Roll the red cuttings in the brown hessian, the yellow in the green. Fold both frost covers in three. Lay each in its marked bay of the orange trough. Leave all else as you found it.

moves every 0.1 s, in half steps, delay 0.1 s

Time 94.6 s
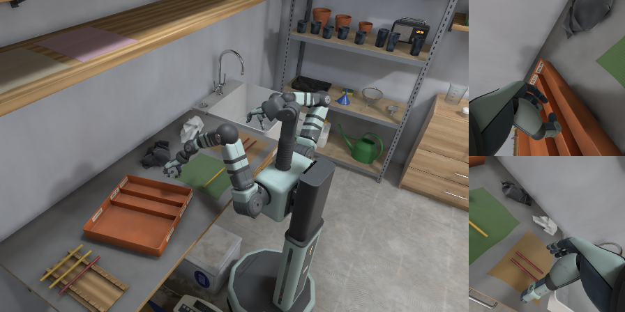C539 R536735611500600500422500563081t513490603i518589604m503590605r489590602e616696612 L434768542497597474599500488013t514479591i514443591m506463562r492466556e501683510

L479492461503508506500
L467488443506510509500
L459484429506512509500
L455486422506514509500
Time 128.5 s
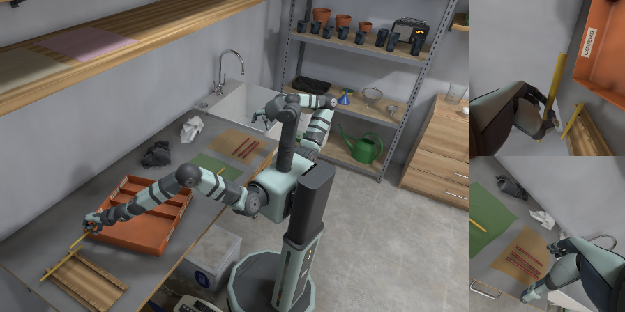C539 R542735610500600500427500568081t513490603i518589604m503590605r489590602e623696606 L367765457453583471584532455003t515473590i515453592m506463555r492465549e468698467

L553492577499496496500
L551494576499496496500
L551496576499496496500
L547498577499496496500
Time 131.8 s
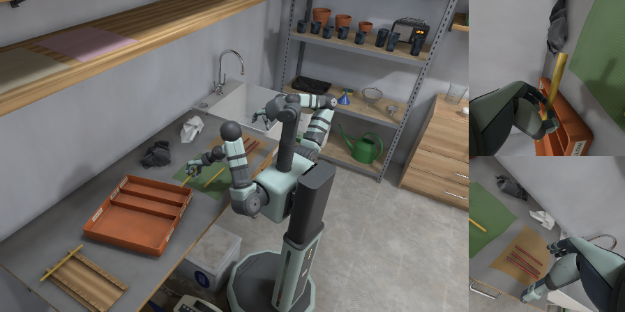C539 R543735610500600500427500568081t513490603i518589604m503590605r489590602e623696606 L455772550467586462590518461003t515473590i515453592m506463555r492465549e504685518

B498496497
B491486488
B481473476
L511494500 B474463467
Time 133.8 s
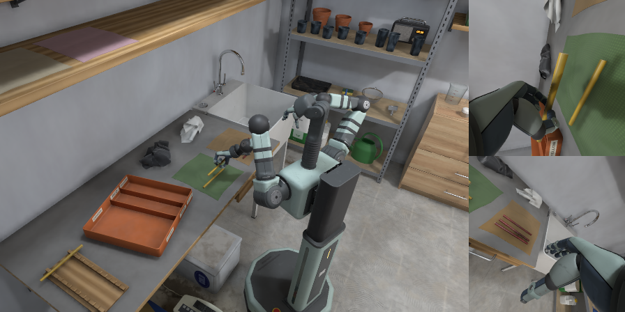C539 R583735618500600500437500577081t513490603i518589604m503590605r489590602e662696603 L488773570462586467584518449003t515473590i515453592m506463555r492465549e533685532

L499544499
L499546499
L500546500500502500500
L501546499
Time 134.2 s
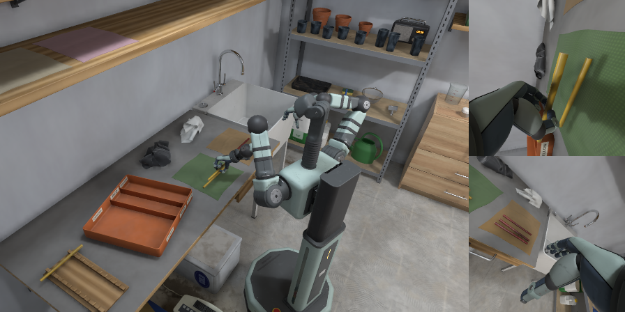C539 R583735618500600500437500577081t513490603i518589604m503590605r489590602e662696602 L488781571461586467584518449003t515473590i515453592m506463555r492465549e532690539

L501546499e481536532
L500536500e473534524
L500526500e477526517
L500514497
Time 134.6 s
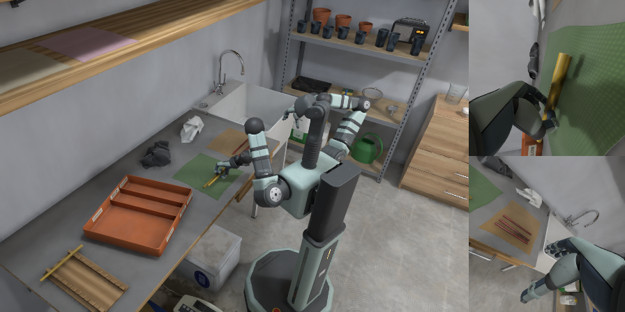C539 R583735618500600500437500577081t513490603i518589604m503590605r489590602e662696602 L488791571461586467584518448003t515473590i515453592m506463555r492465549e529697545

hold
hold
hold
hold
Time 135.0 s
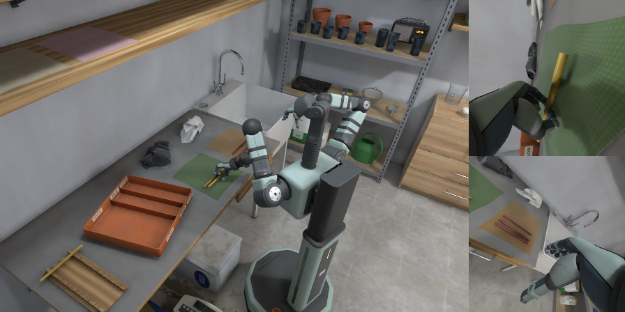C539 R583735618500600500437500577081t513490603i518589604m503590605r489590602e662696602 L488793571461586467584518448003t515473590i515453592m506463555r492465549e528699546

hold
hold
L496500496
hold
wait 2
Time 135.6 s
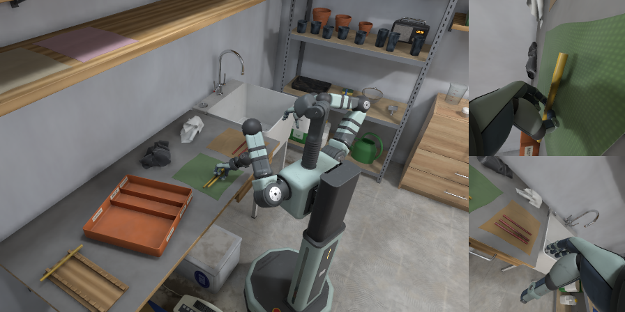C539 R583735618500600500437500577081t513490603i518589604m503590605r489590602e662696602 L487793571461586467584518448003t515473590i515453592m506463555r492465549e527699546

L500500497
L500504497
L500508497
L500508497
L500508497
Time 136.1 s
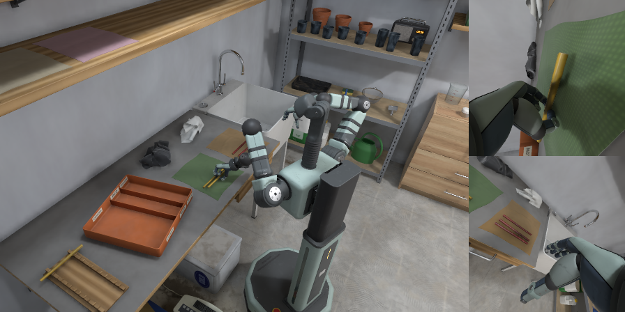C539 R583735618500600500437500577081t513490603i518589604m503590605r489590602e662696602 L487794571461586467584518448003t515473590i515453592m506463555r492465549e527700547

L500508497
L500498497
hold
hold
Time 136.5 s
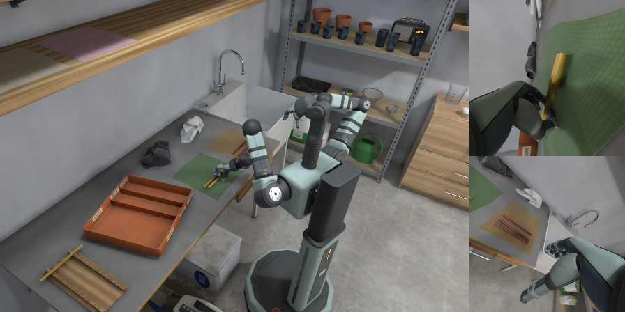C539 R584735618500600500437500577081t513490603i518589604m503590605r489590602e662696602 L488794571461586467584518448003t515473590i515453592m506463555r492465549e527700547

hold
hold
hold
hold
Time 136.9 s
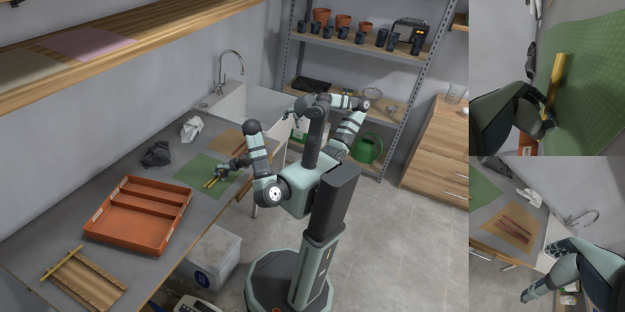C539 R583735618500600500437500577081t513490603i518589604m503590605r489590602e662696602 L487794571461586467584518448003t515473590i515453592m506463555r492465549e527700547

hold
L501498496t500498500i500502499
L503498494t500499500i500501500
Lt500501500i500499500
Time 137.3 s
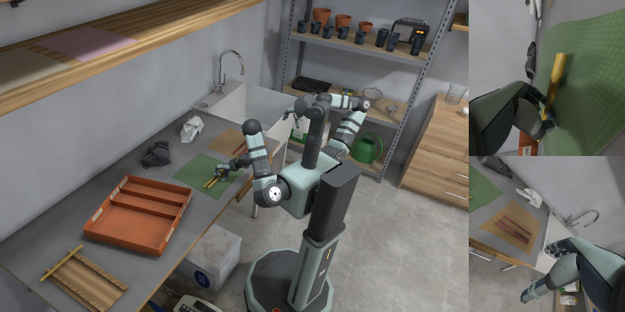C539 R583735618500600500437500577081t513490603i518589604m503590605r489590602e662696602 L488794571461586467584518448003t515474590i515452592m506463555r492465549e527700547

hold
Lt500501499i500499499
Lt500502500i500499500
Lt500506500i499494499
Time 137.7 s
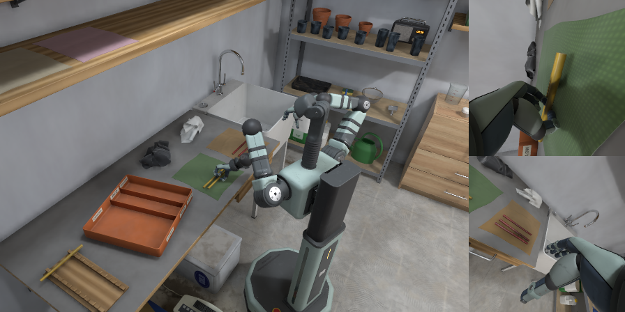C539 R583735618500600500437500577081t513490603i518589604m503590605r489590602e662696602 L488794571461586467584518448005t514475590i515451592m506463555r492465549e527700547

Li499492499m500500504r500501503
Lt500502500i499494500m500500505r500501505
Lt500499500m500500505
Lm499500504r500500504
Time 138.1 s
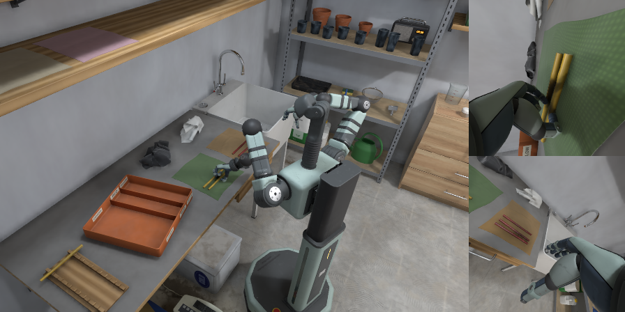C539 R583735618500600500437500577081t513490603i518589604m503590605r489590602e662696602 L488794571461586467584518448013t514480590i514444591m506464559r492466552e527700547

L501490499r500500503
L501474499i500499500
L499454499m500500501
L494438497
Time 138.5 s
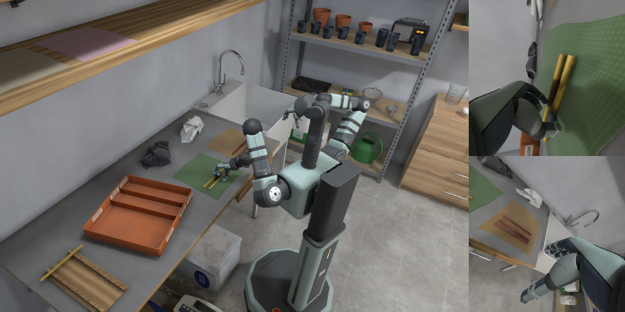C539 R583735618500600500437500577081t513490603i518589604m503590605r489590602e662696602 L488792571461586467584518448012t514478590i514444592m505464562r492466555e528698545

L486432494
L476432493
L463436491
L455442488
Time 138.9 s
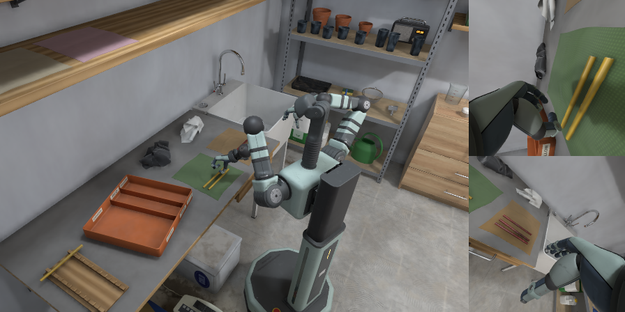C539 R583735618500600500437500577081t513490603i518589604m503590605r489590602e662696602 L485778570461586467583518448013t514478590i514443592m505464562r492466556e528689535

L458454485499500501500
L466468488
L479480493
hold
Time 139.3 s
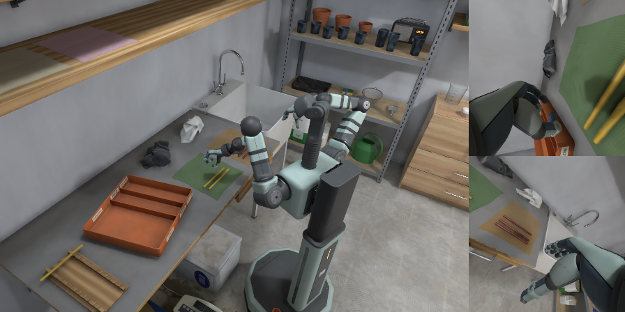C539 R583735618500600500437500577081t513490603i518589604m503590605r489590602e662696602 L476767568461586467583518448013t514478590i514443592m505464562r492466556e524684526

L497498497
hold
L500500497
B503504501
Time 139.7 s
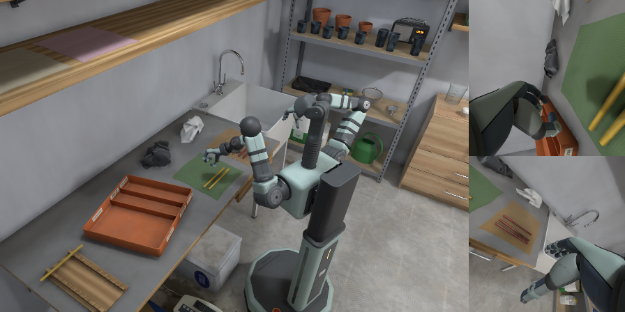C539 R583735618500600500437500577081t513490603i518589604m503590605r489590602e662696602 L475767568461586467583518448013t514478590i514443592m505464562r492466556e524683525

B510515503
B519528506
B526538508
B529542509
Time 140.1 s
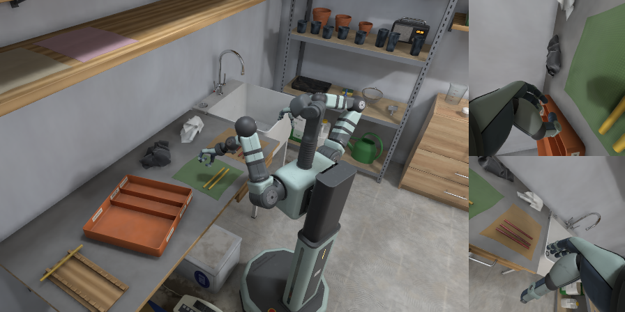C539 R574735617499600500436499577081t513490603i518589604m503590605r489590602e654696602 L466766565461586466584518449013t514478590i514443592m505464562r492466556e516684524

B528540508
B522531506
B513518504
hold
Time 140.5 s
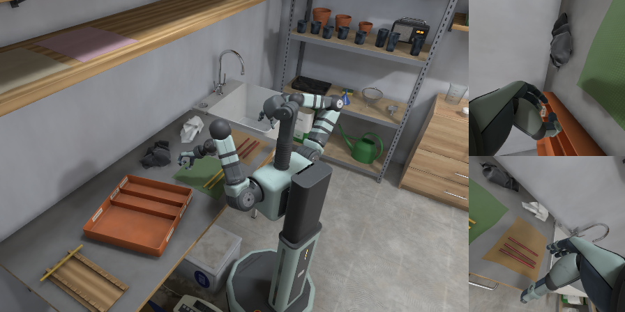C539 R549735614501600500434500575081t513490603i518589604m503590605r489590602e632696602 L443768560463586466585517451013t514478590i514443592m505464562r492466556e496683521

hold
hold
hold
hold
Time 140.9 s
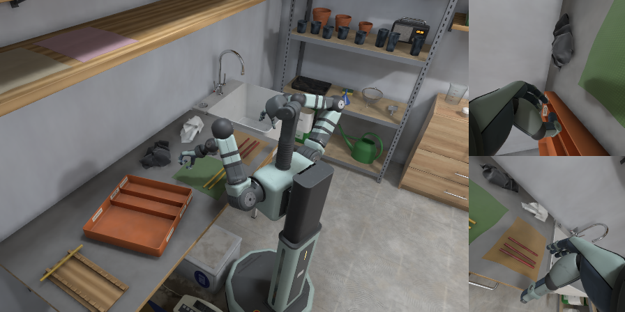C539 R552735615499600500434499575081t513490603i518589604m503590605r489590602e630696602 L446766560462586465585518451013t514478590i514443592m505464562r492466556e495683520

hold
hold
hold
hold
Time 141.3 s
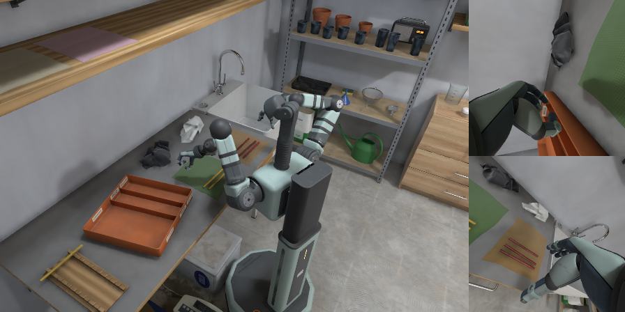C539 R550735615500600500434500575081t513490603i518589604m503590605r489590602e630696602 L444767560462586465585518451013t514478590i514443592m505464562r492466556e494684520

hold
L483496486
L465492470501500501500
L448488455501498504500
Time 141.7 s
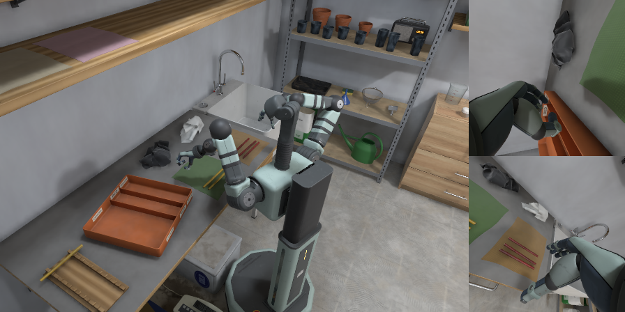C539 R551735615500600500434500575081t513490603i518589604m503590605r489590602e630696602 L442766559462586465585518451013t514478590i514443592m505464562r492466556e494683519

L439484445
L432484441500500503500
L427484437501500504500
L427484434500498506500
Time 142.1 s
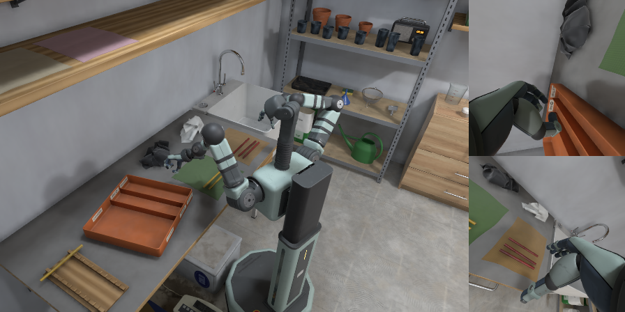C539 R550735615500600500434500575081t513490603i518589604m503590605r489590602e630696602 L426763546460585466585521452013t514478590i514443592m505464562r492466556e485682506

L429484432500498506500
L432486432e463510430
L432490430501498504500e463514427
L433492428500498506500
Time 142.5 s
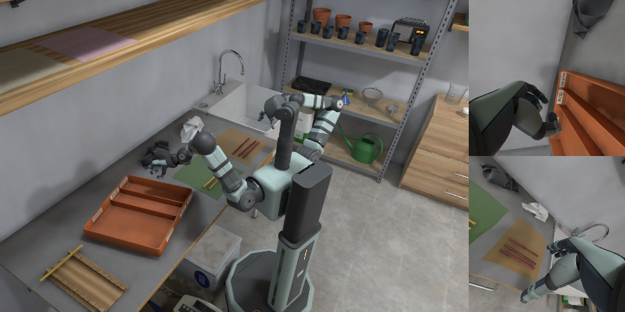C539 R550735615500600500434500575081t513490603i518589604m503590605r489590602e630696602 L413760533458584465585523452013t514478590i514443592m505464562r492466556e480683495

L436494425
L439496426500500503500
L437496427500500506500
L439498428e499508465
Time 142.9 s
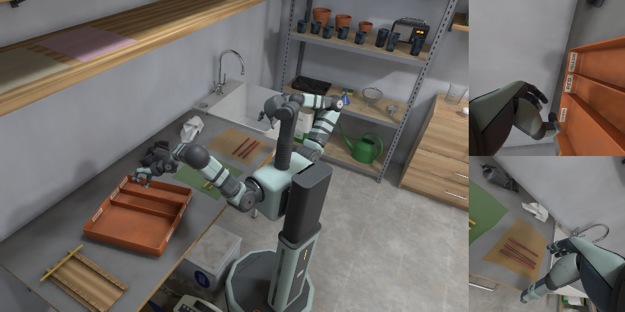C539 R550735614500600500434500575081t513490603i518589604m503590605r489590602e630696602 L398760517456582464585525453013t514478590i514443592m505464562r492466556e474686479

L442498428500498503500e516490499
L445494428500498503500e514488509
L443494427500498503500e503494509
L442498423500498503500e494500514
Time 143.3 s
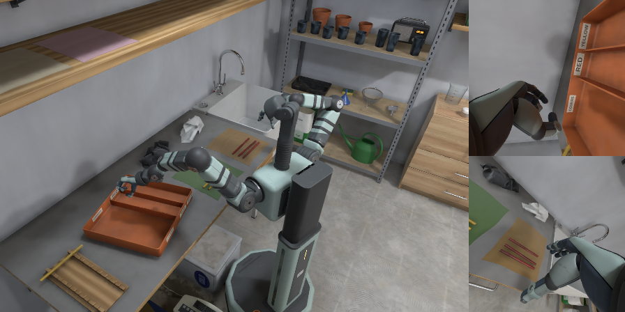C539 R550735615500600500434500575081t513490603i518589604m503590605r489590602e630696602 L385760501454581464584527453013t514478590i514443592m505464562r492466556e475686475

L440500421500500503500e487506521
L440498421499500504500e480512525
L442496423500500506500e473518524
L445500423e464526521
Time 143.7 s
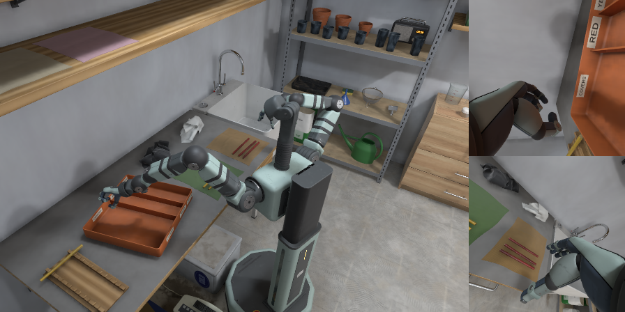C539 R550735614500600500434500575081t513490603i518589604m503590605r489590602e630696602 L371760484453580462584528454013t514478590i514443592m505464562r492466556e473687479

L446502421500500506500e460534508
L449508419498500507500e459540481
L452516419498500507500e460546461
L453522417498502507500
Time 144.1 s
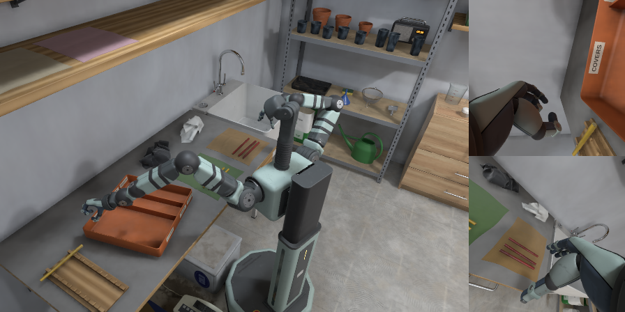C539 R550735614500600500434500575081t513490603i518589604m503590605r489590602e630696602 L359761467450577462583531453013t514478590i514443592m505464562r492466556e465694480

L455528419500502506500
L456534423500500506500
L454540430
L457550439
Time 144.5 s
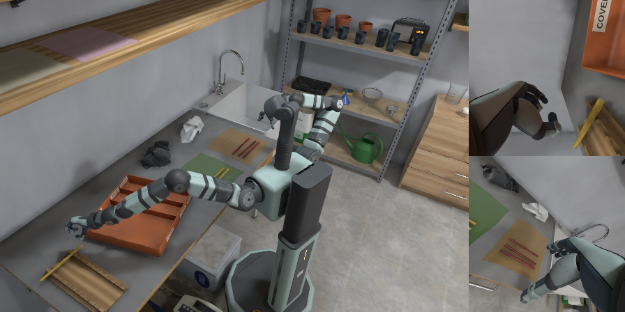C539 R550735614500600500434500575081t513490603i518589604m503590605r489590602e630696602 L349768449447575462581533453013t514478590i514443592m505464562r492466556e457707469

L463556447
L472552460500502503500
L481542471
L490522484
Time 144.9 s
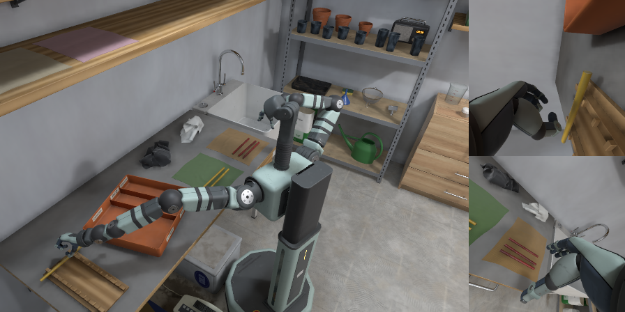C539 R550735614500600500434500575081t513490603i518589604m503590605r489590602e630696602 L341780438446575462581534452013t514478590i514443592m505464562r492466556e450727462

hold
hold
L504496501
hold
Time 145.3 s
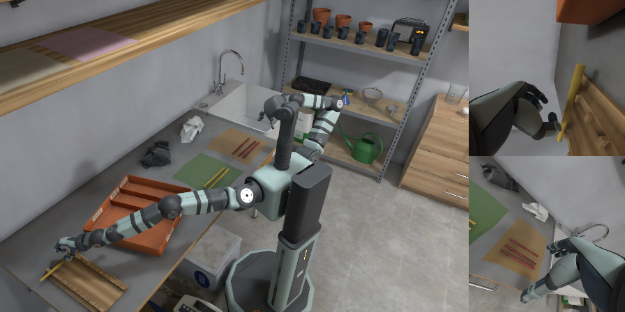C539 R550735614500600500434500575081t513490603i518589604m503590605r489590602e630696602 L340782437446575462581534452013t514478590i514443592m505464562r492466556e449733461

hold
hold
L507496502
hold
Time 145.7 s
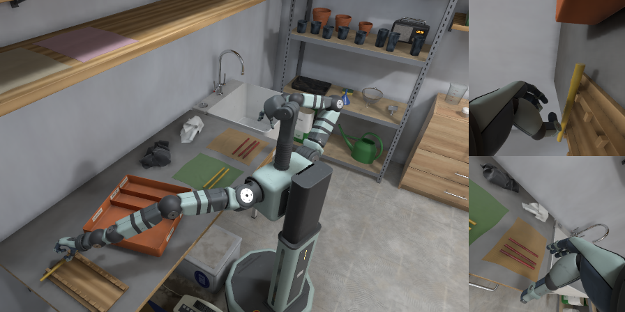C539 R550735614500600500434500575081t513490603i518589604m503590605r489590602e630696602 L340782437446575462581534452013t514478590i514443592m505464562r492466556e449733461

hold
hold
L503504497
L500510494
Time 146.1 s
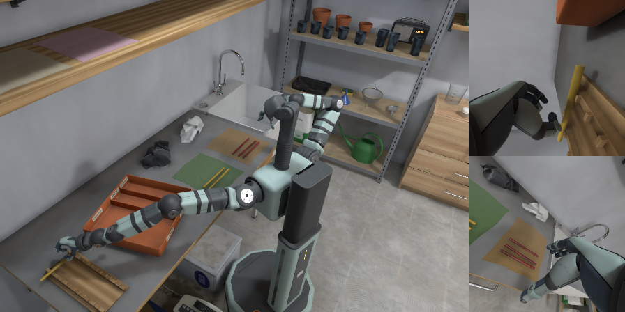C539 R550735614500600500434500575081t513490603i518589604m503590605r489590602e630696602 L340783437446575462581534452013t514478590i514443592m505464562r492466556e450732461

L497516491
L494522491501500499500
L497526491
L500526494
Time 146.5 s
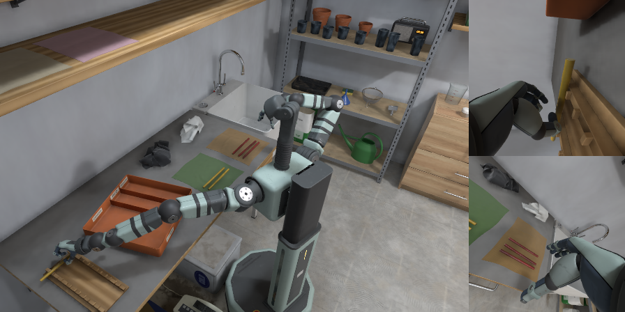C539 R550735614500600500434500575081t513490603i518589604m503590605r489590602e630696602 L339787435446575462581534453013t514478590i514443592m505464562r492466556e449738460

L501522499
L503514500
L504506499
hold
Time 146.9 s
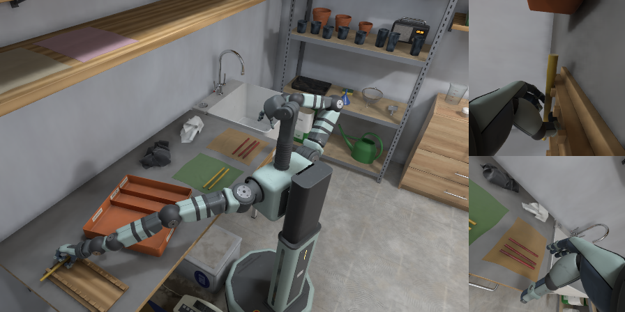C539 R550735614500600500434500575081t513490603i518589604m503590605r489590602e630696602 L339791434446575462581534453013t514478590i514443592m505464562r492466556e449745460

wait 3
Lt500498500i500502500
Lt500495500i500505500
hold
Li501505500
Li501505500
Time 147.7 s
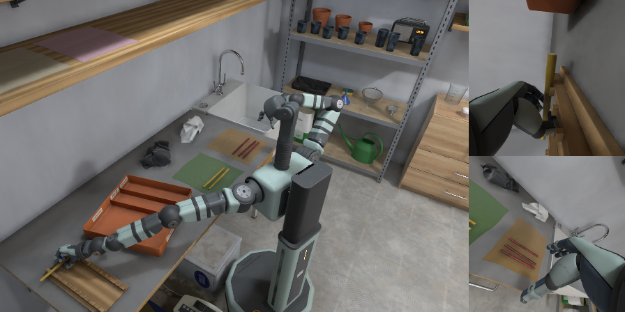C539 R550735614500600500434500575081t513490603i518589604m503590605r489590602e630696602 L339791434446575462581534453007t514475590i515446592m505464562r492466556e449746460

Lt500499500i501505500
Lt500498500i500505500
Lt500497500i500505500
Lt500501500i500501499
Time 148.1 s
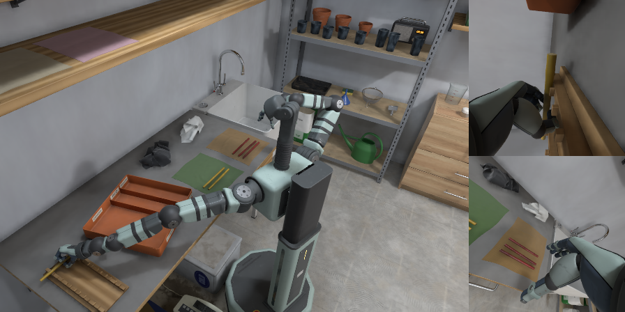C539 R550735614500600500434500575081t513490603i518589604m503590605r489590602e630696602 L339791434446575462581534453003t514473591i515451592m505464562r492466556e449746460

Lt501499499i501503498m500500499r500500499
Lt501498498i501504497m500500497r500500497
Lt501495498i501505498
Lt500495498m500500497
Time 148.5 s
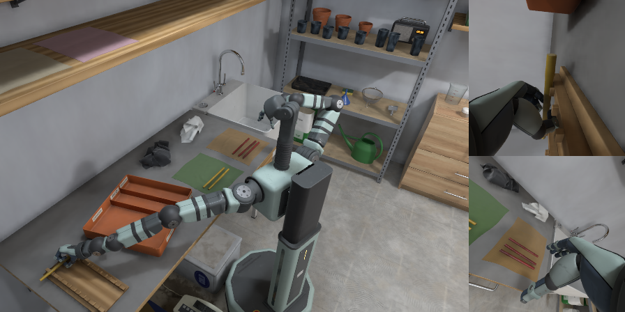C539 R550735614500600500434500575081t513490603i518589604m503590605r489590602e630696602 L339791434446575462581534453002t515473590i516453591m505464561r492466555e449746460

Lm500500497r500500498
Li500503499r500500498
Lt500497499m500500498r500500498
Lt500498500i500501500m500500498r500500498
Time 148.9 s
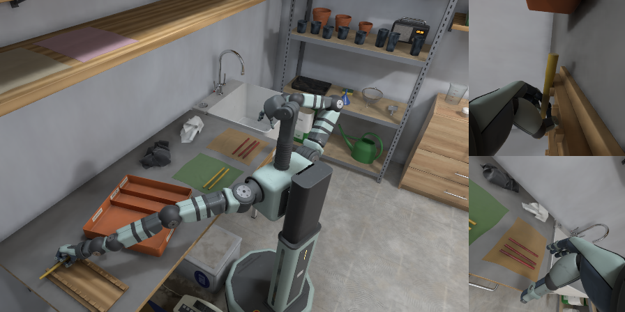C539 R550735614500600500434500575081t513490603i518589604m503590605r489590602e630696602 L339791434446575462581534453000t515470589i516457590m505463557r492466551e449746460

Li500501500r500499498
Li500501500
Lt499498500i500502500m500500501
hold
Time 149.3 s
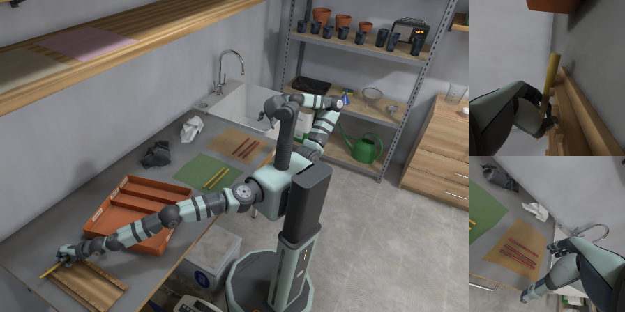C539 R550735614500600500434500575081t513490603i518589604m503590605r489590602e630696602 L339791434446575462581534453000t515470590i516457591m505463555r492465549e449746460

Lt500497499r500500501
Li500503499
Lt500498499i500502499
Lt500499500i500501500r500500499
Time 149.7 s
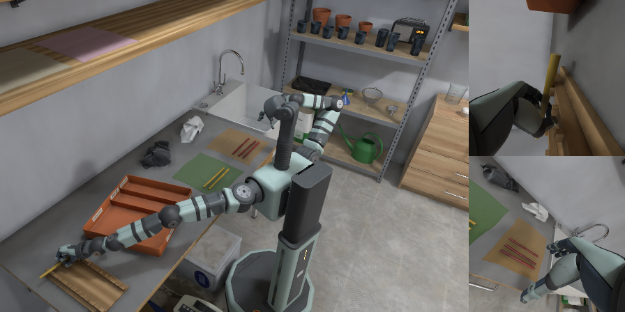C539 R550735614500600500434500575081t513490603i518589604m503590605r489590602e630696602 L339791434446575462581534453000t515469590i516458591m505463556r492465550e449746460

Lt500501500i500499500r500500499
Li500498500
Lt500502500
Li500498500
